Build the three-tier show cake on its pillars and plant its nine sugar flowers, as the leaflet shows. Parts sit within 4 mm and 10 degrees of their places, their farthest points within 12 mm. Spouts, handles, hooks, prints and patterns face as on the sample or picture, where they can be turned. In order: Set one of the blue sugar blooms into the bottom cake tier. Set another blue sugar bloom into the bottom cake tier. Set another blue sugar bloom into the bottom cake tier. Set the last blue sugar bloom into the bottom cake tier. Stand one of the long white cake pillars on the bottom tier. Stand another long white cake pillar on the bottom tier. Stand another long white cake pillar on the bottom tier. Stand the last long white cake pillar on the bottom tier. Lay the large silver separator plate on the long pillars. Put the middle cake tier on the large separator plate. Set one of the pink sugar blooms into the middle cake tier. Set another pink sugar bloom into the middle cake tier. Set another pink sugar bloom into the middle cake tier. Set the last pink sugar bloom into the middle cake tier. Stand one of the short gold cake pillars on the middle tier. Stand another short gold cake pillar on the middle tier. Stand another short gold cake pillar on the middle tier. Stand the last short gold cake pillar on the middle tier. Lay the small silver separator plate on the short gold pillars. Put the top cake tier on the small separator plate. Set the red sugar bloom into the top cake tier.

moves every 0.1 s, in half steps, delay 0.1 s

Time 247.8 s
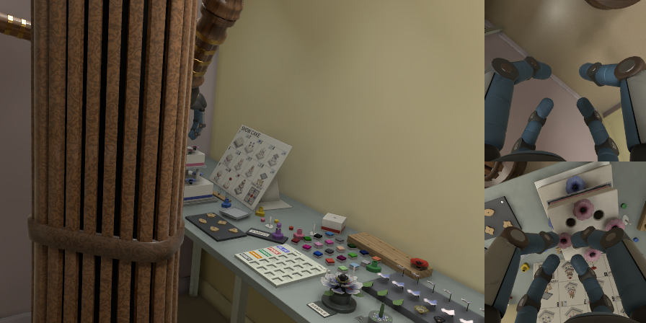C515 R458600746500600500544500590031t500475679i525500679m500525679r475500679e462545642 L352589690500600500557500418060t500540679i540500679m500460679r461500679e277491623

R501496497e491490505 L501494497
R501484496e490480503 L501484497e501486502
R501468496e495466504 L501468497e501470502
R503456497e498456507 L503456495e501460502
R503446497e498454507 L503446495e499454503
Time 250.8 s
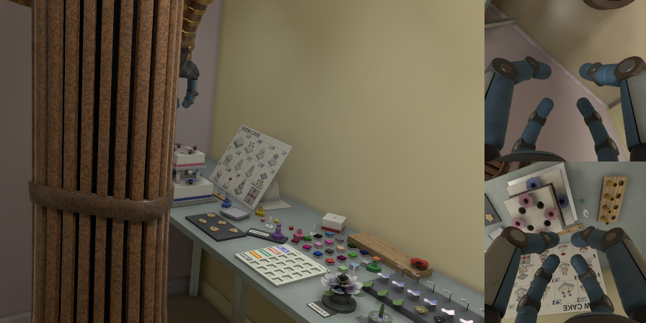C515 R445574778500600500544500590031t500475679i525500679m500525679r475500679e449518671 L339563722500600500557500418060t500540679i540500679m500460679r461500679e265465653

B548530500
B548530500
B547530500
B546529500
B544527500
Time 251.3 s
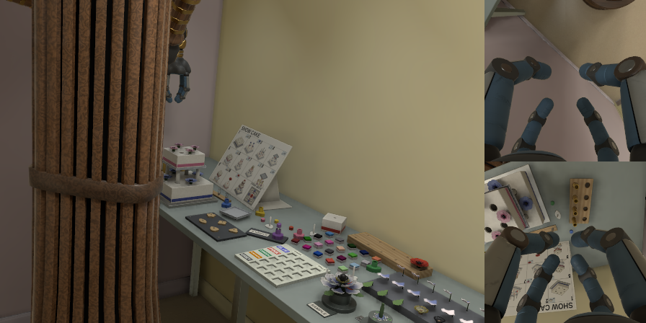C515 R433575807500600500544500590031t500475679i525500679m500525679r475500679e437518700 L327563752500600500557500418060t500540679i540500679m500460679r461500679e253465682

B541525500
B537523500
B532521500
B528518500
B523514500
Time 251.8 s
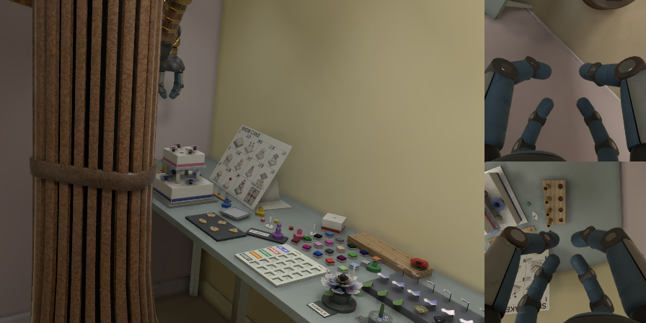C515 R424575830500600500544500590031t500475679i525500679m500525679r475500679e428518724 L318563775500600500557500418060t500540679i540500679m500460679r461500679e243465706

B517511500
B510507500
B505503500
hold
hold
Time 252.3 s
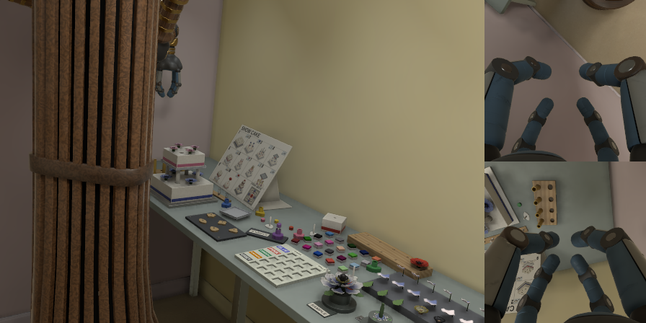C515 R421574838500600500544500590031t500475679i525500679m500525679r475500679e424518733 L315563782500600500557500418060t500540679i540500679m500460679r461500679e240465715

hold
hold
hold
hold
R504502499
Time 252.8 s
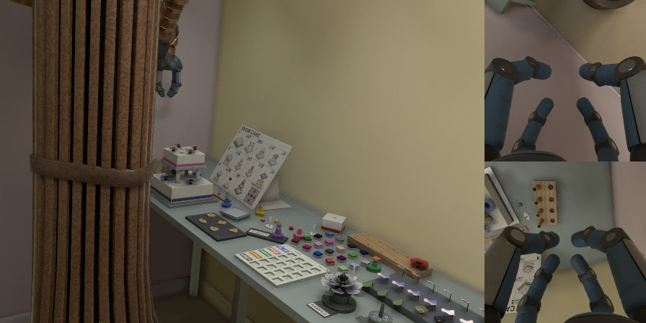C515 R421575837500600500544500590031t500475679i525500679m500525679r475500679e424518733 L315563782500600500557500418060t500540679i540500679m500460679r461500679e240465715

R508506499502500499500
R513512502504500499500e516504505
R516520505504498499500e525508507
R521530506504498499500e529508505
R523538507505498496500e532510502
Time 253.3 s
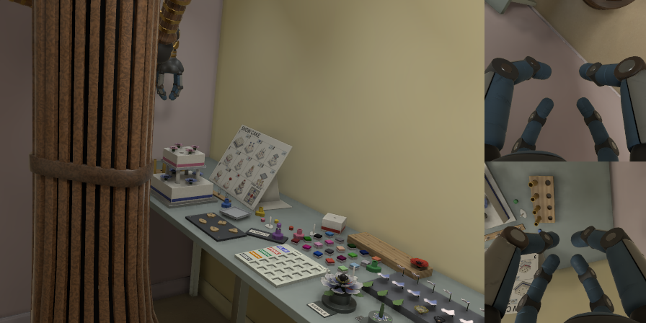C515 R423579839501600502543498590031t500475679i525500679m500525679r475500679e427519734 L315563781500600500557500418060t500540679i540500679m500460679r461500679e240465715

R525546505505498496500e538512500
R525554500504498499500e541514497
R527562493504498499500e544516492
R527568485e545518490
R526576477e544518486
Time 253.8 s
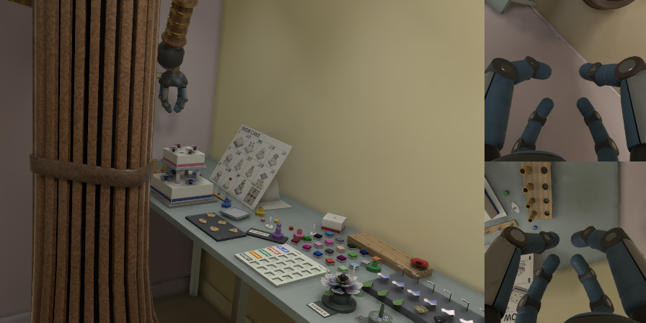C515 R430594840504600505541494591031t500475679i525500679m500525679r475500679e438523733 L315563782500600500557500418060t500540679i540500679m500460679r461500679e240465715

R524580471e543516482
R524582463501500502500e540516481
R521582455499500503500e538516480
R516578453497500503500e533514479
R514572451497502505500e527512479
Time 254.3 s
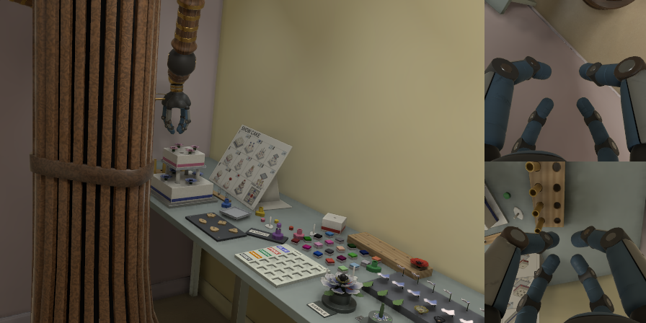C515 R436617831504600504541495591031t500475679i525500679m500525679r475500679e450528727 L315563782500600500557500418060t500540679i540500679m500460679r461500679e240465715

R511566450497502505500e523510480
R510558453497502503500e520508483
R507548458497502503500e517508486
R504536467e511506490
R505524475499502503500
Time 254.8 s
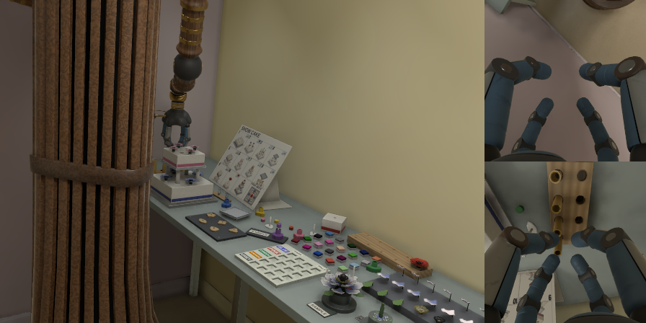C515 R438634819501600501543499590031t500475679i525500679m500525679r475500679e456532721 L315563781500600500557500418060t500540679i540500679m500460679r461500679e240465715

R501512485
R503502495
hold
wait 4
R502498499
hold
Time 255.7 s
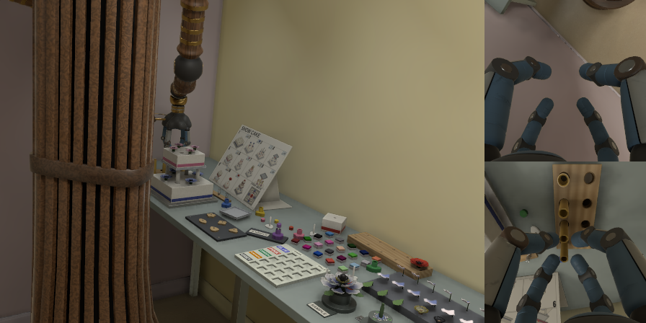C515 R438636817500600500544500590031t500475679i525500679m500525679r475500679e457532719 L315563782500600500557500418060t500540679i540500679m500460679r461500679e240465715

hold
R501500497
R501510497
R501522496
R503534495
